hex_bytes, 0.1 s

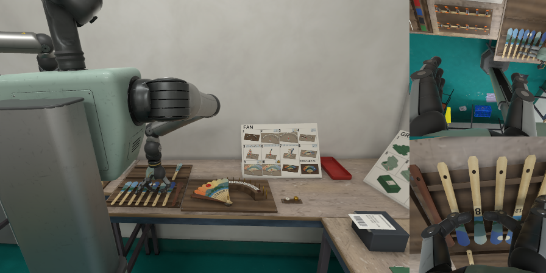R -256 610 944, -1 100 0, -100 -1 9, 19, tips 0 -20 129, 23 101 130, 0 17 130, -23 102 129. L -659 216 996, 0 100 -1, 100 0 -10, 126, tips 0 76 145, 23 -74 147, 0 -74 147, -23 -74 147. Base. Camera 632, -2 33 94, 100 5 0

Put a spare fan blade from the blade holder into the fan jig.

7F6805809800800800D91800800800800800800800800800800800800800800800800800800000800800800800800800800800800800800800800800800
